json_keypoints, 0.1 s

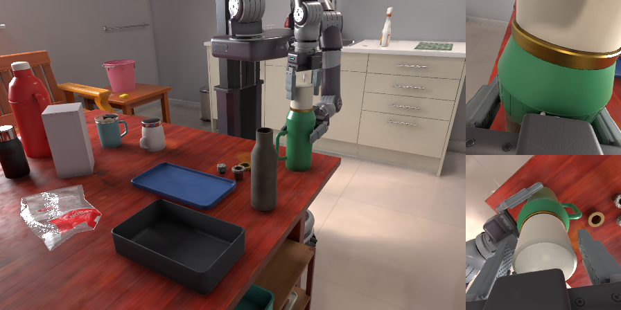R 358 -281 991, -1 0 -100, -29 -96 0, 86. L 359 -296 862, 3 -98 -22, -100 -3 0, 94. Base. Camera 894 -1172 1252, -62 66 -41, 74 67 -3
{"right": {"points": [359.5, -281.2, 1111.0, 373.3, -230.7, 990.8, 343.0, -332.0, 991.2]}, "left": {"points": [355.1, -178.7, 888.1, 302.1, -297.7, 862.1, 416.0, -293.9, 862.3]}, "base": [0.0, 0.0, 0.000]}

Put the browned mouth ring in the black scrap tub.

{"right": {"points": [360.2, -281.1, 1139.2, 374.0, -230.7, 1018.9, 343.8, -332.0, 1019.4]}, "left": {"points": [353.8, -154.4, 894.0, 300.7, -273.4, 868.1, 414.7, -269.7, 868.3]}}
